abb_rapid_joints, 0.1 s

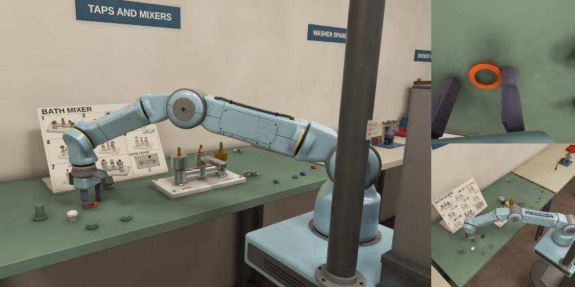R joints -41 69 2 45 -24 78 -17, 582 474 14, 0 0 -100, -62 79 0, 50. Torso joints 531. Base. Camera -388 697 397, 80 -56 -21, -57 -82 1
MoveAbsJ [-41.4,69.0,2.3,45.1,-24.2,77.7,-17.0], vmax, fine, tool0;
g_MoveTo 50.4;
Set_torso [531.2];
Set_base [0.0,0.0,0.0];

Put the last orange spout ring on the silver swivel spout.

MoveAbsJ [-41.4,69.0,2.3,45.0,-24.2,77.7,-17.0], vmax, fine, tool0;
g_MoveTo 31.4;
Set_base [0.0,0.1,0.0];
